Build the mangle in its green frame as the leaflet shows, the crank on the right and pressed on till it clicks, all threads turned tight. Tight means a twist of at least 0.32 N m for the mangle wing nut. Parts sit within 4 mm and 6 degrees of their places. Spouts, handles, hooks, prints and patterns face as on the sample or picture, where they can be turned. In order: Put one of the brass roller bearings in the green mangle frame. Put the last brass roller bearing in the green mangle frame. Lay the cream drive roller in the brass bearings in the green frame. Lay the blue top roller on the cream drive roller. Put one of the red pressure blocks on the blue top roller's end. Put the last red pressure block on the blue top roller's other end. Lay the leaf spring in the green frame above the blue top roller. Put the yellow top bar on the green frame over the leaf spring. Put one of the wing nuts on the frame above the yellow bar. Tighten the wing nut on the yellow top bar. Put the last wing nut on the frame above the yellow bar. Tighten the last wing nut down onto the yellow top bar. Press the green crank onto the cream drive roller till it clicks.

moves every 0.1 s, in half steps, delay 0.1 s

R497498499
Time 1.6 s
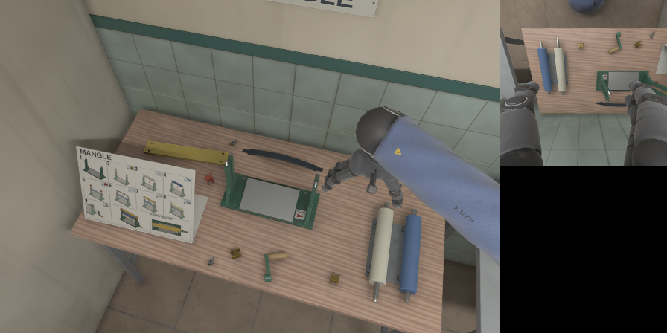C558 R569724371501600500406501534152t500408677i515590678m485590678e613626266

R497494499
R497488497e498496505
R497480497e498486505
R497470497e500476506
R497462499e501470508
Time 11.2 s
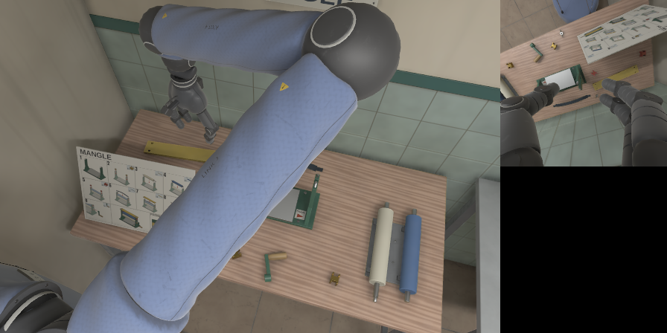C558 R461717416500600500424500565070t500446677i515540678m485540678e530585344

R527588435500514500500t500512500i500495500m500495500e550558484
R529586434500516500500t500512500i500497500m500497500e549558482
R527588435500516500500t500512500e547562483
R528588437500516500500t500503499i500496499m500496499e546564481
R527588435500514500500t500511497i500489498m500489498e544566480
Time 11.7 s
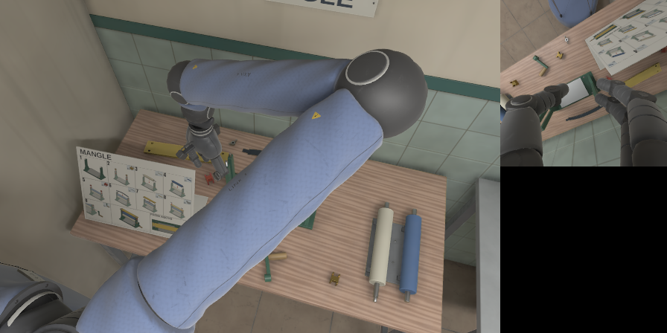C558 R469741399500600500434500575046t500464677i515532678m485532678e542599340

R527588435500514500500t500504500i500498500m500498500e543566478
R528588437500516500500t500513497i500493498m500493498e542568476
R528588437500516500500t500498501i500506501m500506501e539570475
R525590440500516500500t500497501e538572476
R523592445500516500500e531574481
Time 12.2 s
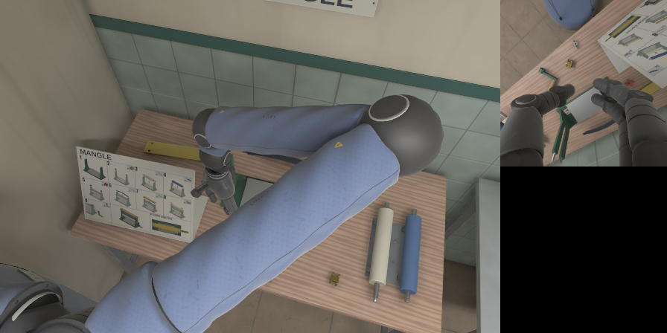C558 R477763385500600500444500583029t500473675i515525677m485525677e552616335

R520592453502514499500e529574482
R517596458502514499500e524578486
R515598463499516498500e520580492
R511600469500516500500e514580497
R508600477500514500500e509578501
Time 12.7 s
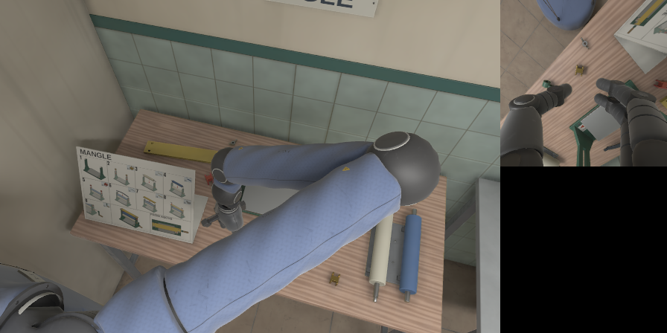C558 R483789373500600500455500590041t500468676i515531678m485531678e558635333

R506596482502514499500
R504584488502512499500e516592481
R503568492502510499500e523598460
R502552495502508499500e521588457
R499534498e515566463
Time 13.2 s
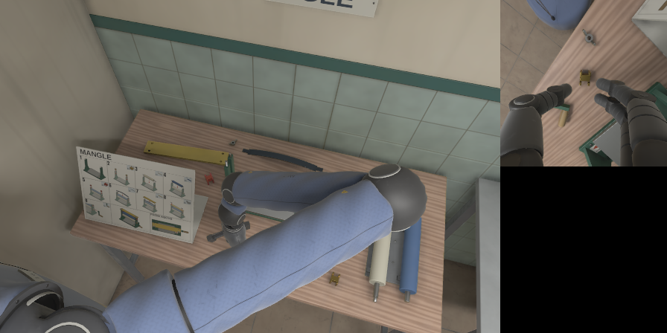C558 R485814369500600500467500594041t500468676i515531678m485531678e561658331

R497516499502502499500e509540475
hold
R497498499
R497498499500500500500
hold
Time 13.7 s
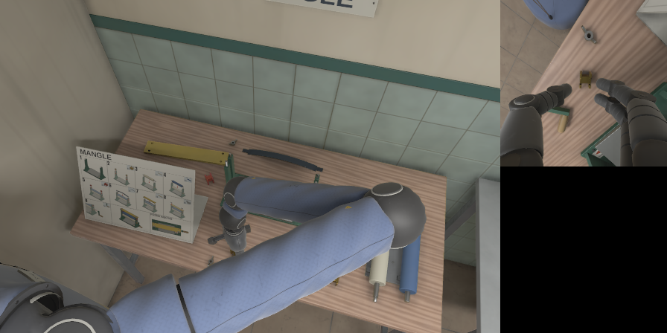C558 R485818369500600501468500595041t500468676i515531678m485531678e562667327

hold
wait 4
R495494498
R493494499
R496496500
hold
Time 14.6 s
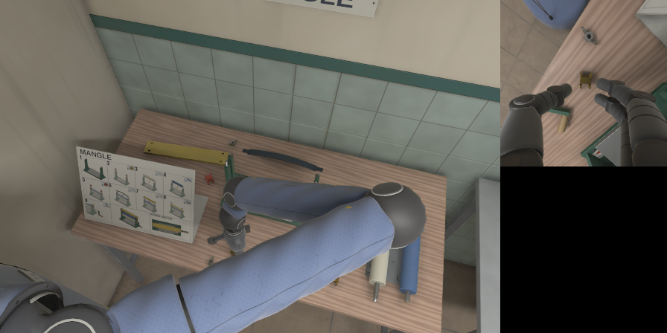C558 R485818368500600500468500595041t500468676i515531678m485531678e562667327

hold
R494516500e501528491
R493534503500498500500t500502500i500498500m500498500e499550487
R494546502e497556488
R497546503500498500500t500503500i500497500m500497500e498554486
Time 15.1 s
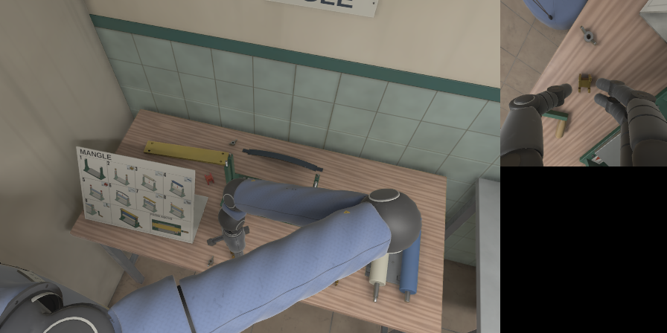C558 R484821369500600500468500595041t500468676i515531678m485531678e562672326

R497540499t500504500i500496500m500496500
R497528499t500504500i500496500m500496500
R497514499t500504500i500496500m500496500
Rt500504500i500496500m500496500
Rt500504500i500496500m500496500
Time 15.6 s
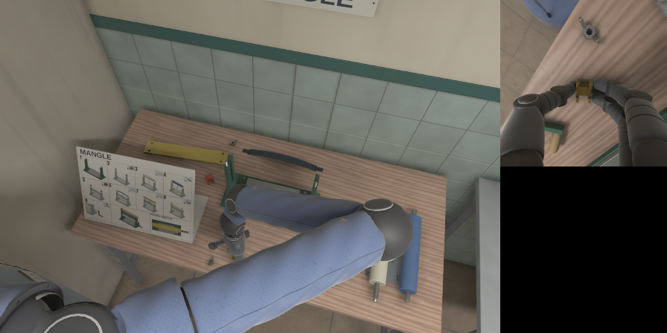C558 R483831369500600500467500594029t500474676i515525678m485525678e561681325

Rt500504500i500496500m500496500
Rt500504500i500496500m500496500
Rt500500501i500501500m500501500
R497496499t500503499i500498499m500498499
R497478499t500506498i500496499m500496499
R497458499t500507497i500494498m500494498
R497438499
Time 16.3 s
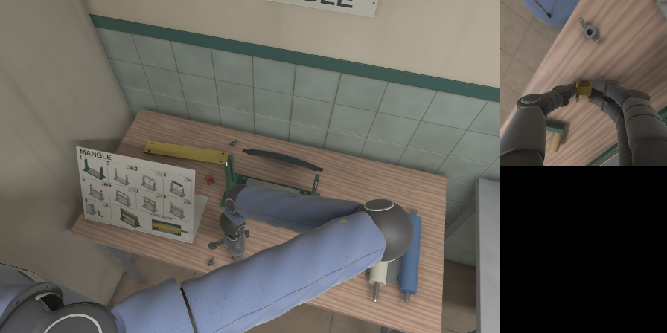C558 R483829369500600500467500594023t500477677i515523678m485523678e561680325

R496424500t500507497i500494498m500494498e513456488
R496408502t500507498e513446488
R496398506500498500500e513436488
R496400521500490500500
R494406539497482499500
